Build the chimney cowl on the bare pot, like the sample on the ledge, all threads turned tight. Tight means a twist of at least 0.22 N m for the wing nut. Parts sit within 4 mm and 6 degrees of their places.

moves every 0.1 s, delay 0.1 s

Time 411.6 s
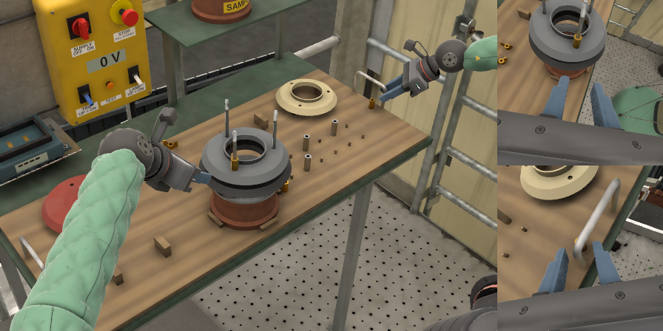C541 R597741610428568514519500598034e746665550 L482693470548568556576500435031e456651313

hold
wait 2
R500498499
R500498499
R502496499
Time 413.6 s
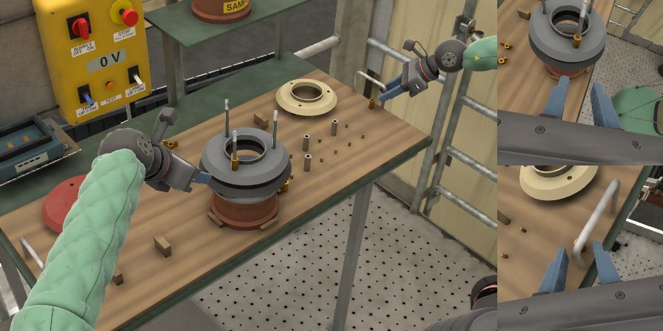C541 R597742610428568514519500598034e746666551 L482693470548568556576500435031e456651313

hold
hold
hold
R502497497
R503496496
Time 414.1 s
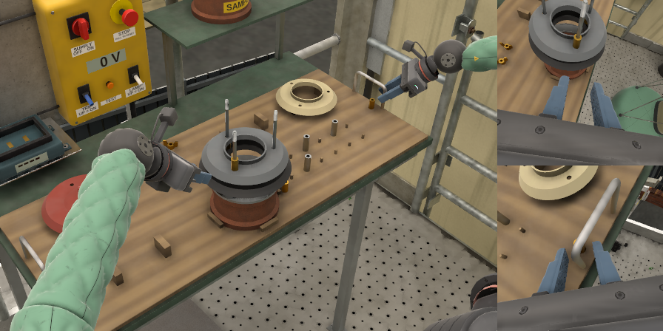C541 R597742611428568514519500598034e746666551 L482693470548568556576500435031e456651313

R501497497
R498500499
hold
hold
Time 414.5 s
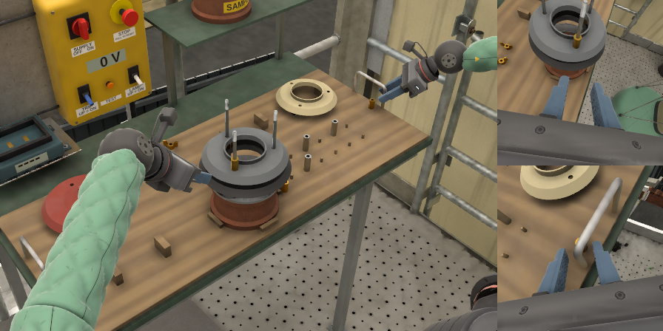C541 R597742610428568514519500598034e746666551 L482693470548568556576500435031e456651313

R500498499
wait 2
R502497499
R503496499
R501497499
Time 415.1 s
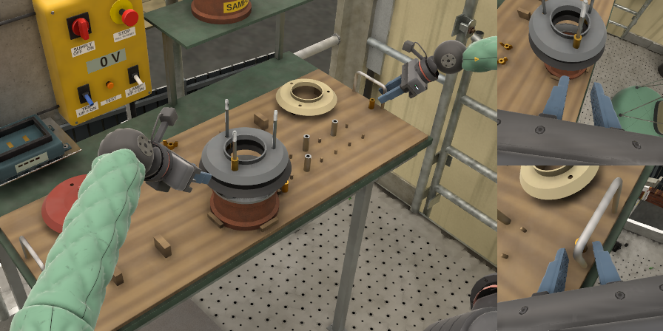C541 R597742610428568514519500598034e746666551 L482693471548568556576500435031e456651313

R498500499
hold
hold
hold
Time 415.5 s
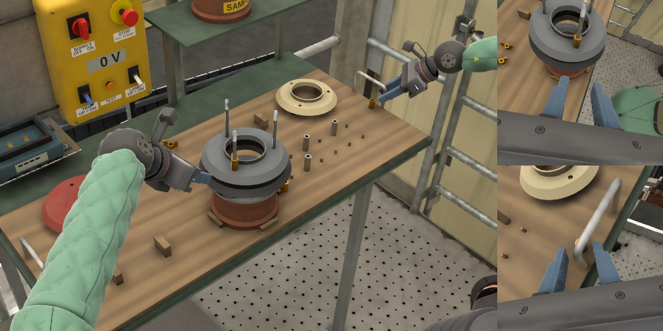C541 R597742610428568514519500598034e746666551 L482693470548568556576500435031e456651313

hold
hold
R502497499
R503496499
R501497500
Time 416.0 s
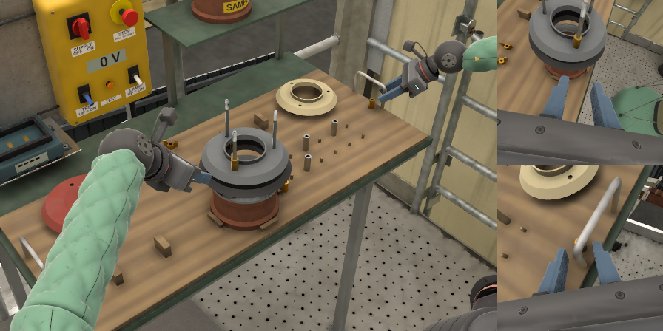C541 R597742610428568514519500598034e746666551 L482693471548568556576500435031e456651313

R498500500
hold
hold
hold
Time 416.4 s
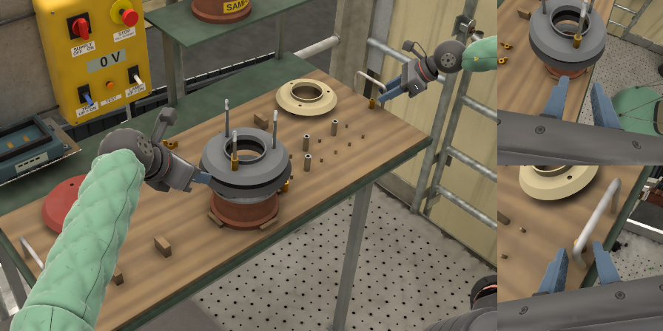C541 R597742610428568514519500598034e746666551 L482693471548568556576500435031e456651313

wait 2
R502497499
R504496498
R502497499
R499500499
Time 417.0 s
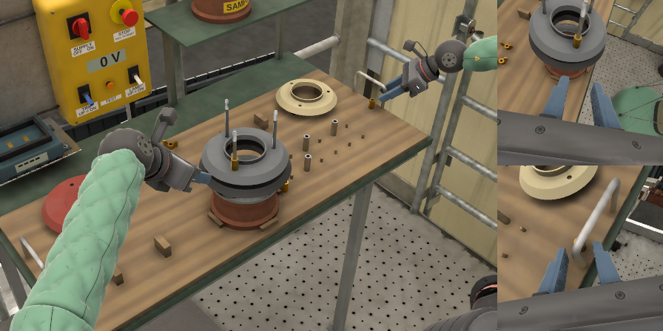C541 R597742610428568514519500598034e747666550 L482693471548568556576500435031e456651313

R498501499
hold
hold
hold
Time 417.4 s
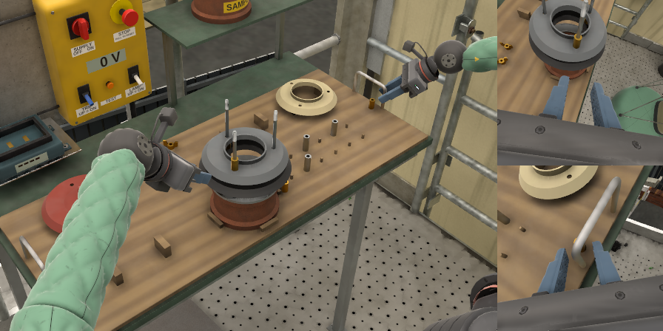C541 R597742610428568514519500598034e746666551 L482693471548568556576500435031e456651313

hold
R501496499
R502495499
R500497499e493496504
R498500499
R497500499
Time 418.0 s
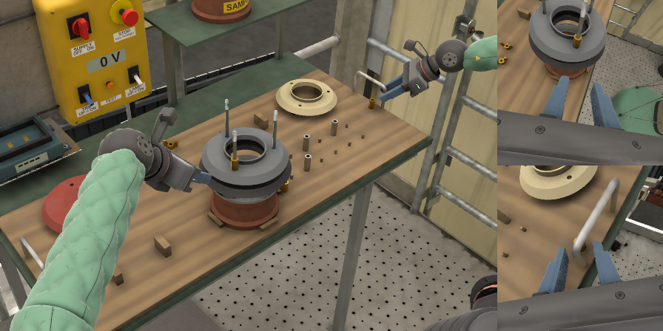C541 R598742610428568514519500598034e746666550 L482693470548568556576500435031e456651313

hold
hold
hold
hold
R502497499
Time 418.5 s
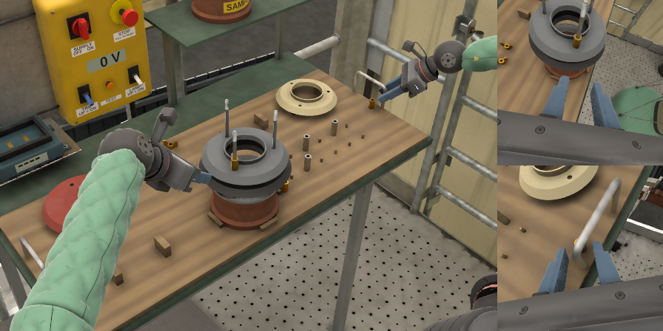C541 R597742610428568514519500598034e745665551 L482693471548568556576500435031e456651313

R503496498
R501497498
R498500499
hold
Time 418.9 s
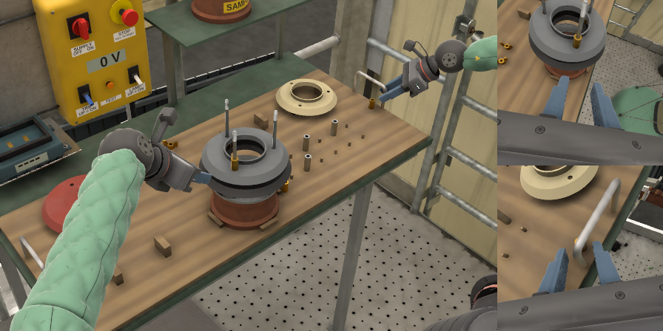C541 R597742610428568514519500598034e746665550 L482693470548568556576500435031e456651313

hold
hold
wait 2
R502497498
R503495498
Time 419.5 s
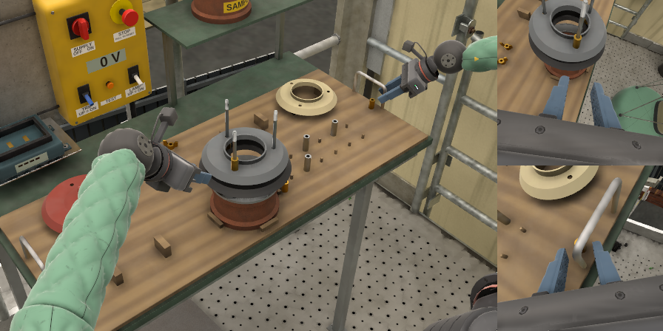C541 R597742610428568514519500598034e745665551 L482693470548568556576500435031e456651313

R501497499
R498500499
R498501499
hold
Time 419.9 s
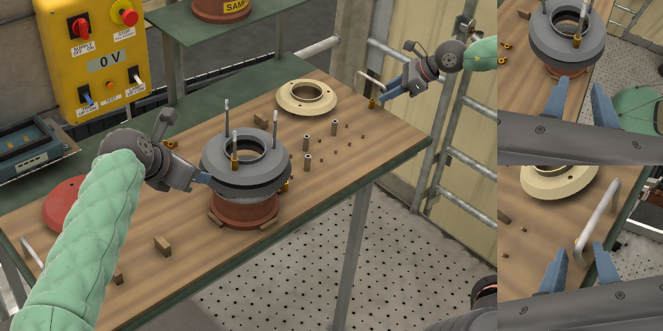C541 R597742610428568514519500598034e746665551 L482693470548568556576500435031e456651313

hold
hold
hold
R502497499
R503496499
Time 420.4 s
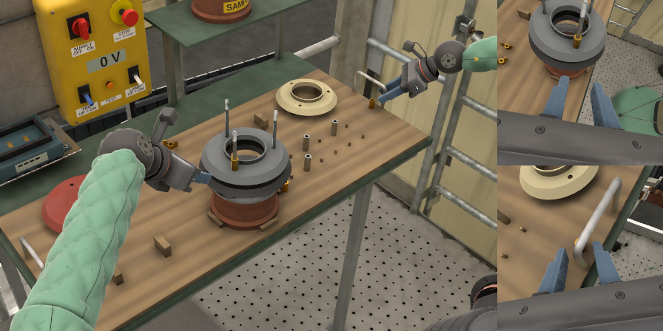C541 R597742610428568514519500598034e746665551 L482693470548568556576500435031e456651313

R501497499
R498500500
hold
R499499499
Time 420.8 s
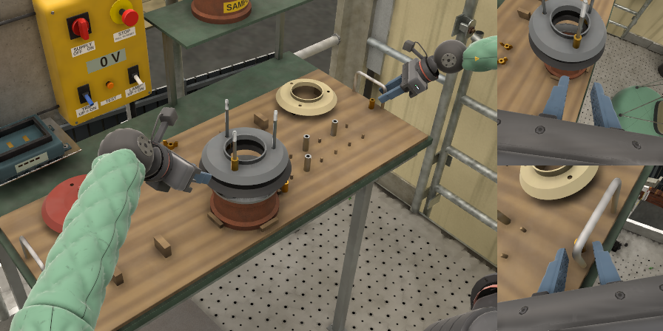C541 R597742610428568514519500598034e746665551 L482693470548568556576500435031e456651313

hold
hold
R502496498
R503496498
R501498499
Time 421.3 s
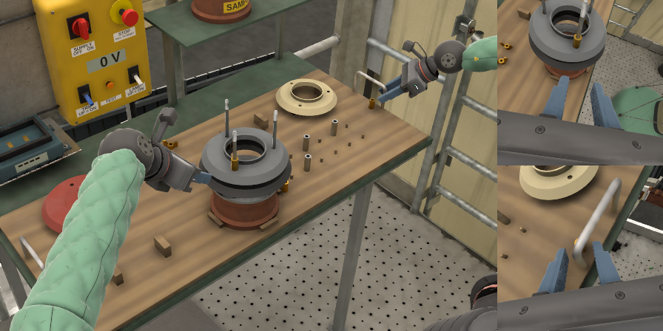C541 R597742610428568514519500598034e746665551 L482693470548568556576500435031e456651313

R499500499
R498500499
hold
hold
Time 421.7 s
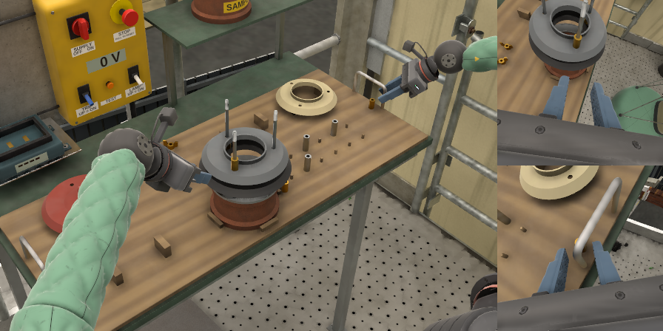C541 R597742610428568514519500598034e746665551 L482693470548568556576500435031e456651313

hold
hold
R502497499
R503496499
R501497499
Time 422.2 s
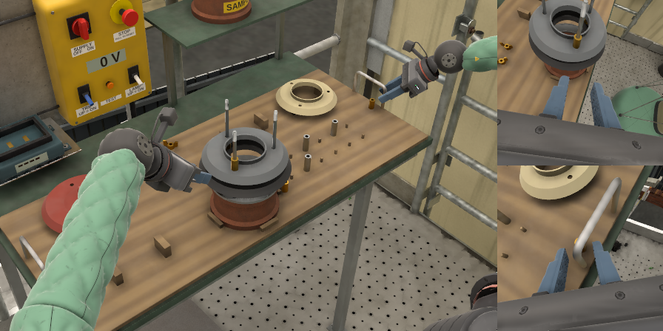C541 R597742610428568514519500598034e746665551 L482693471548568556576500435031e456651313

R498500499
hold
hold
hold
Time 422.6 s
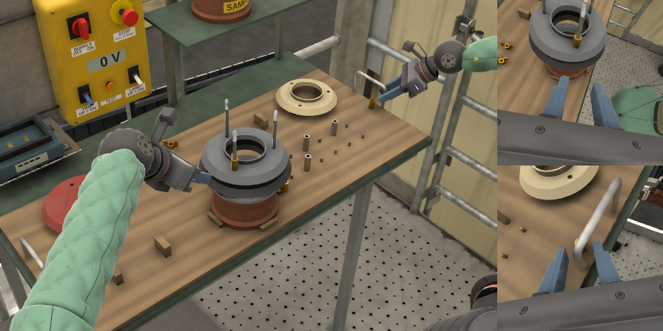C541 R597742610428568514519500598034e746665551 L482693471548568556576500435031e456651313

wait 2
R502497498
R503496498
R501497499
R498500499
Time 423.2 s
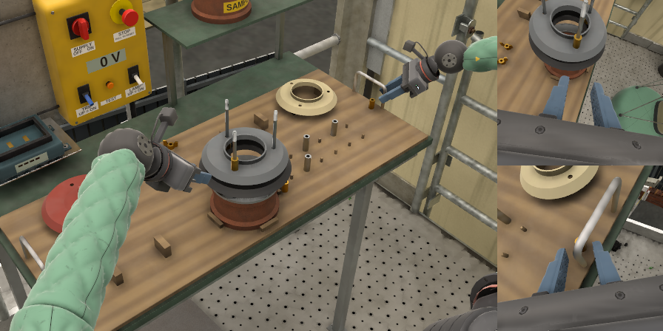C541 R598742610428568514519500598034e746666550 L482693471548568556576500435031e456651313

hold
hold
R500498499
R500498499
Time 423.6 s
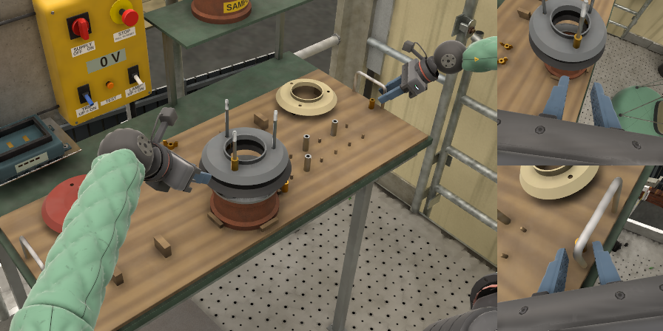C541 R597742610428568514519500598034e746665551 L482693471548568556576500435031e456651313

hold
R502497499
R503496499
R501497499
R498500499
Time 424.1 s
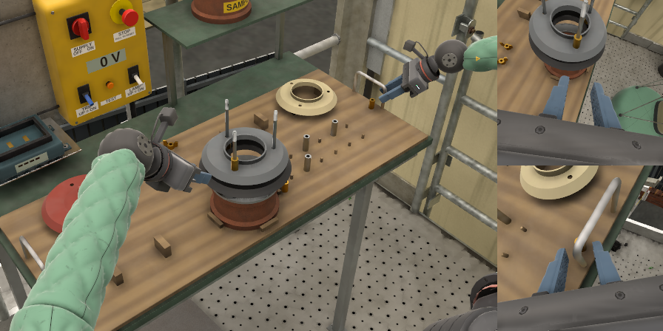C541 R598742610428568514519500598034e746666550 L482693471548568556576500435031e456651313

hold
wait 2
R500498499
hold
R502497499
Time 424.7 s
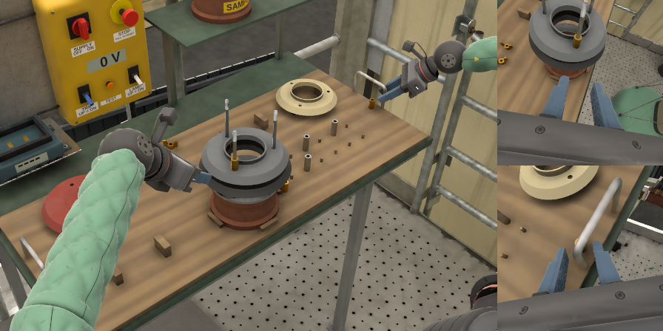C541 R597742610428568514519500598034e746666551 L482693470548568556576500435031e456651313

R503496499
R501497500
R499500500
R498501500
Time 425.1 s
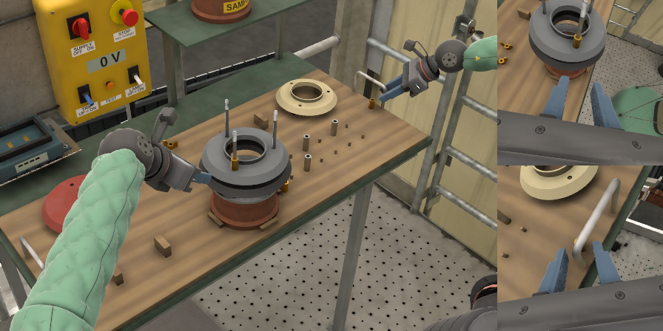C541 R597742610428568514519500598034e746666550 L482693471548568556576500435031e456651313

hold
hold
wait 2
R502497497
R503495497
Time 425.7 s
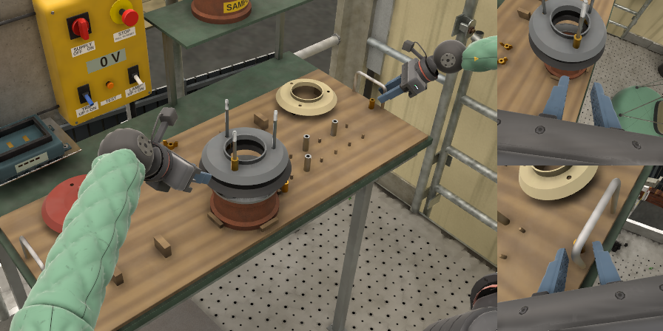C541 R597742611428568514519500598034e745666551 L482693470548568556576500435031e456651313

R501497498
R498500499
R498501499
hold
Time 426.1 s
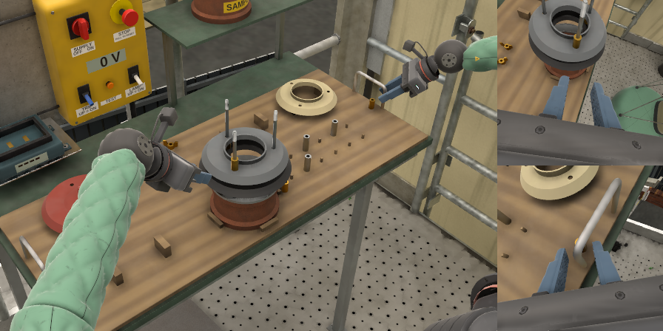C541 R597742610428568514519500598034e746666551 L482693470548568556576500435031e456651313

hold
hold
hold
R502496498
R503495498
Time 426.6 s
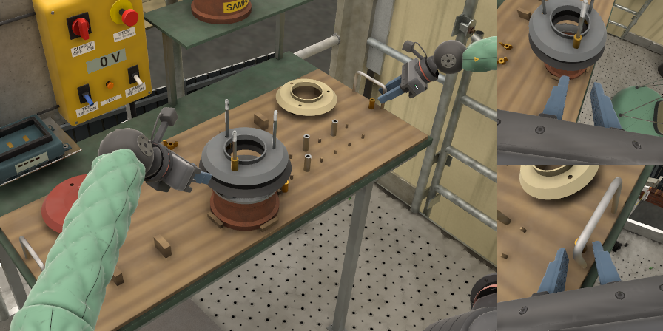C541 R597742610428568514519500598034e746666551 L482693470548568556576500435031e456651313

R501498499
R498501499
hold
hold
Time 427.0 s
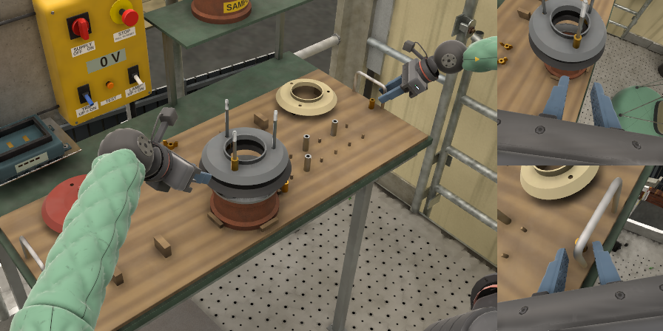C541 R597742610428568514519500598034e746666551 L482693470548568556576500435031e456651313

hold
R500498499
hold
R502497499
R503495499
R501497499
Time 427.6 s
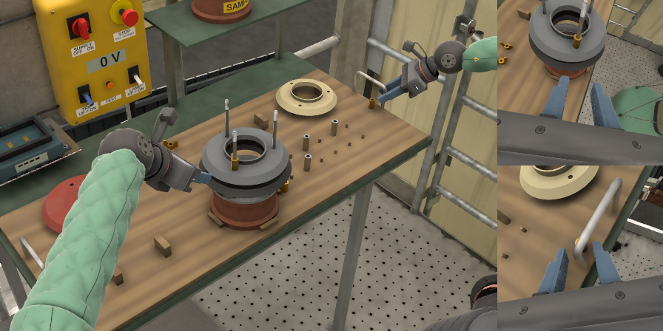C541 R597742610428568514519500598034e746666551 L482693471548568556576500435031e456651313

R498500499e491495505
Re491495505
R499498500
hold
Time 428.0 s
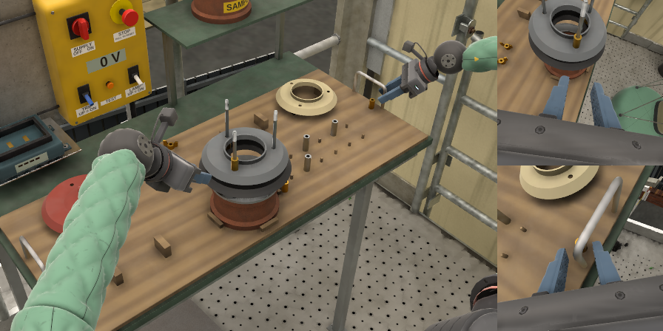C541 R597742610428568514519500598034e745665551 L482693470548568556576500435031e456652313

hold
R502496499
R503495499
R501497499
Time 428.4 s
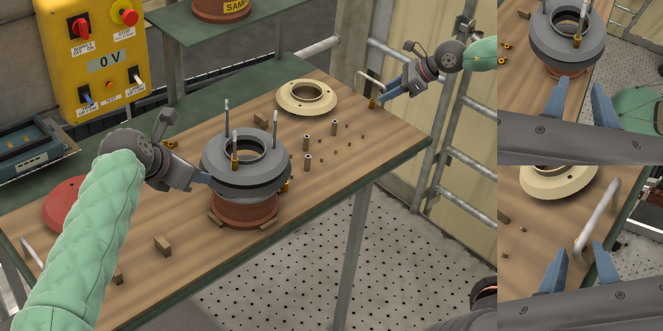C541 R597742610428568514519500598034e746665551 L482693471548568556576500435031e456652313

R498500499
R498501499
hold
hold
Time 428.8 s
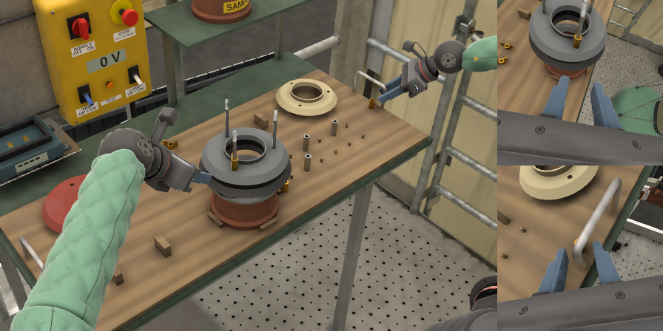C541 R597742610428568514519500598034e745665551 L482693471548568556576500435031e456652313

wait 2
R502496498
R503495498
R501497499
R498500499
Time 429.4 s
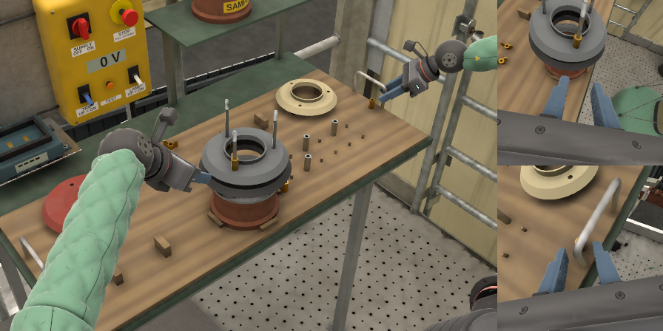C541 R597742610428568514519500598034e746665550 L482693471548568556576500435031e456652313

R498501499
hold
hold
R500498499
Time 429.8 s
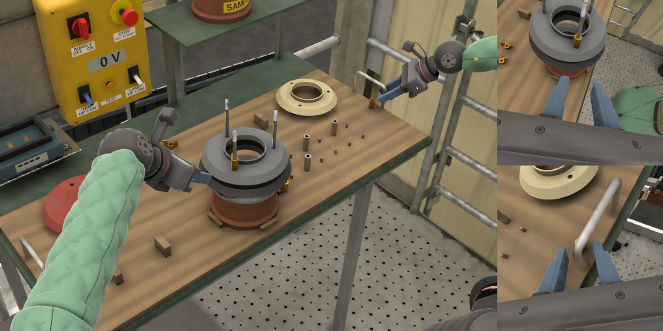C541 R597742610428568514519500598034e746665551 L482693471548568556576500435031e456652313

hold
R502496499
R503495499
R501497500
R498501500
hold
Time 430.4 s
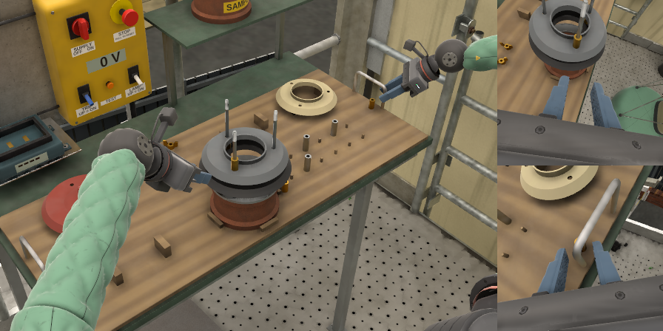C541 R598741610428568514519500598034e746665550 L482693470548568556576500435031e456652313

hold
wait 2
R500498499
R500498499
R502497499
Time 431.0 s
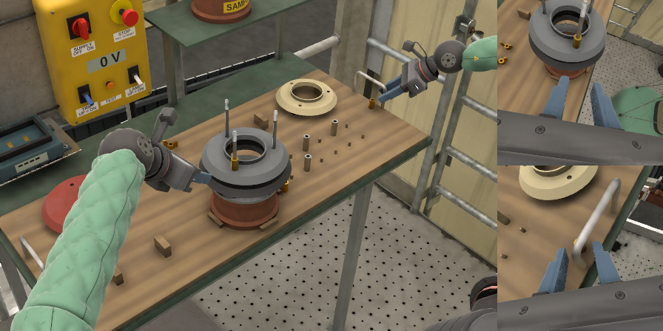C541 R597742610428568514519500598034e745665551 L482693470548568556576500435031e456652313

R503496498
R501497499
R498500499
hold
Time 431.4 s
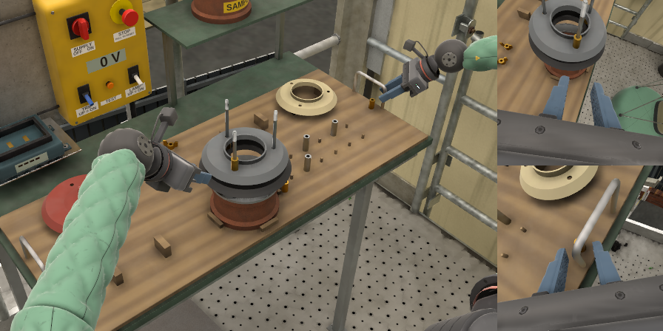C541 R597741610428568514519500598034e746665550 L482693470548568556576500435031e456652313

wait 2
R500498499
hold
R502497499
R503496499
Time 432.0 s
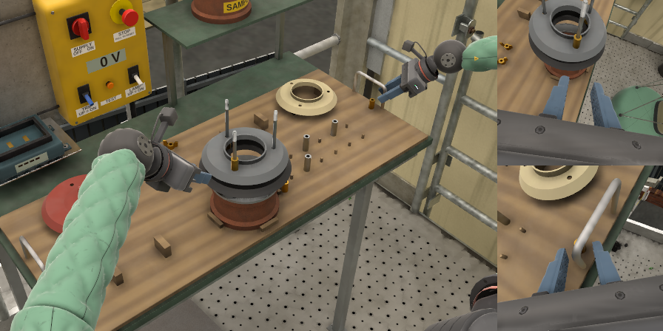C541 R597742610428568514519500598034e745665551 L482693470548568556576500435031e456652313

R501497499
R498500499
hold
hold
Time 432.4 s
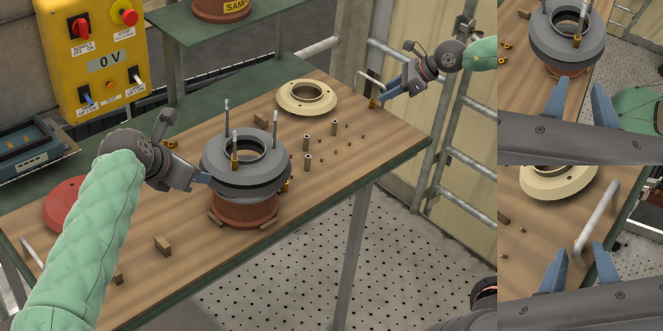C541 R597742610428568514519500598034e746665551 L482693470548568556576500435031e456652313

hold
hold
R502497498
R503496497
R501497498
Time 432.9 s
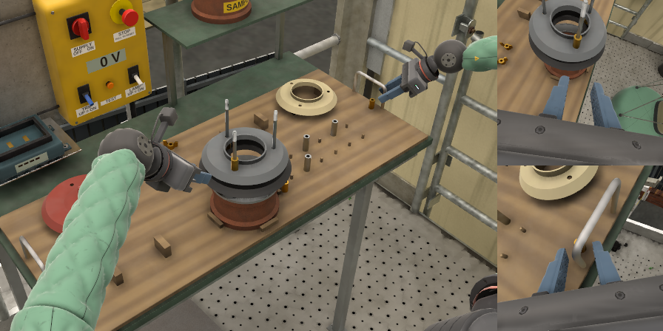C541 R597742610428568514519500598034e746665551 L482693471548568556576500435031e456652313

R498500499
hold
hold
hold
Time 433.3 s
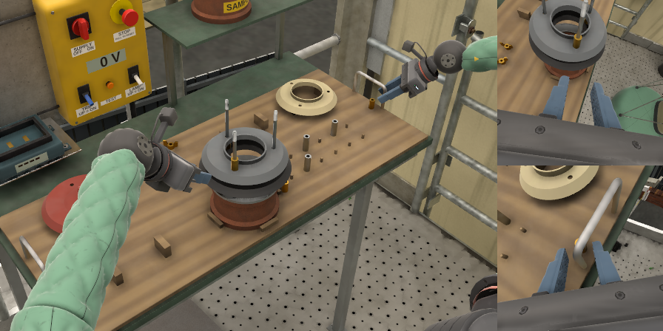C541 R597742610428568514519500598034e745665551 L482693471548568556576500435031e456652313

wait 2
R502497499
R503496499
R501498500
R499500500
